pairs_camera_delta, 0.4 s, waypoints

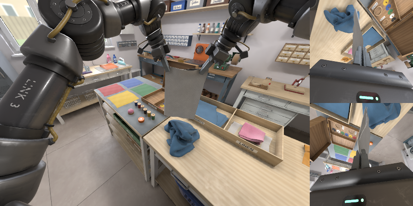R 228 -153 498, -31 57 77, -23 74 -64, 3. L 64 -176 531, 42 67 62, 23 -73 64, 3. Base. Camera 1450, 0 -82 -57

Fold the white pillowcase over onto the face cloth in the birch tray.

R: position x=+0 y=+0 z=-1 rotation rx=+0.0 ry=+0.1 rz=+0.0 grip=-3 | L: position x=+0 y=+0 z=-1 rotation rx=+0.1 ry=+0.0 rz=+0.0 grip=-2 | base forward=+0 left=+0 turn_left=-13.9
